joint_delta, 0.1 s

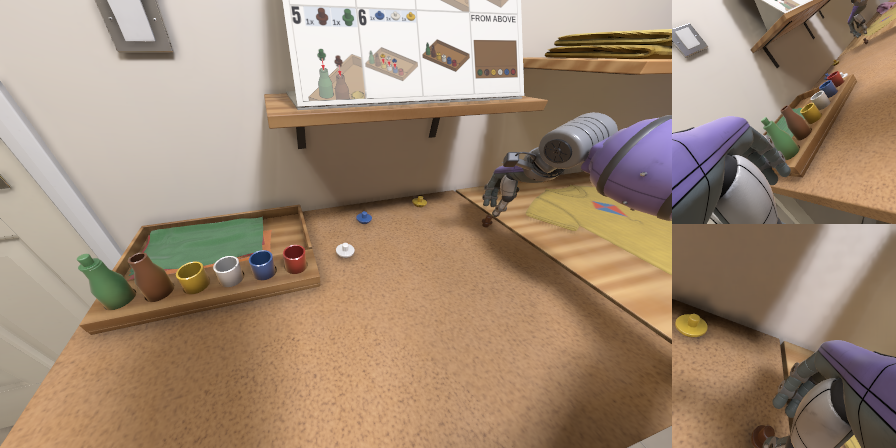R joints 132 79 -94 82 -110 58 -145, 577 -545 62, 3 -1 -100, 90 -44 3, 28, tips 15 26 124, 24 68 125, 6 68 125, -10 40 66. L joints 125 110 -88 111 137 -52 -60, 414 389 98, 24 -24 -94, -66 67 -34, 51, tips 15 -14 124, 21 -80 125, 4 -80 125, -13 -81 122. Torso joints 254. Base. Head -17 36. Camera 214 -26 371, 77 -24 -59, -29 -96 0

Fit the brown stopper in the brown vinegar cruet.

R471496492486496459505500t500499500i500501500m500500500r500500500 L500500500500500500500499t500500500i500501500m500501500r500501500
